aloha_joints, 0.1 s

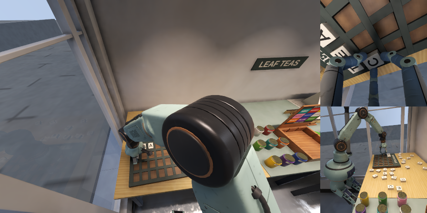R joints -48 30 102 -11 37 -79, 319 392 45, 3 7 -100, -71 70 3, 31, tips 0 -24 146, 21 12 146, -20 12 146. Torso joints 173. Base. Camera 63 220 671, 74 9 -66, 12 -99 0
[-0.839, 0.521, 1.783, -0.197, 0.640, -1.384, 0.22, 0.000, -0.024, 0.146, 0.021, 0.012, 0.146, -0.020, 0.012, 0.146, 0.173, 0.000, 0.000, 0.000]

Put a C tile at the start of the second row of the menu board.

[-0.838, 0.526, 1.790, -0.200, 0.627, -1.381, 0.12, 0.000, -0.017, 0.143, 0.011, 0.006, 0.142, -0.009, 0.005, 0.141, 0.173, 0.000, 0.000, 0.000]
